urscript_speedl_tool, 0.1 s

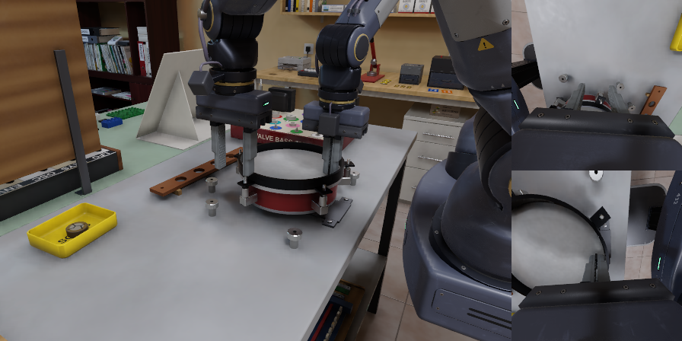R 149 275 643, 1 100 0, 87 -1 -50, 3. L -33 228 542, 0 100 0, -87 0 50, 44. Base. Camera 369, 0 40 91, 100 -1 0

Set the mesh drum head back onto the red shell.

speedl(in_tool([0.004, 0.000, 0.020, 0.00, 0.00, 0.00]), a=5) # right
rq_move(254) # right
speedl(in_tool([0.000, 0.000, 0.000, 0.00, 0.00, 0.00]), a=5) # left
rq_move(153) # left
set_base([0.000, 0.000, 0.00])
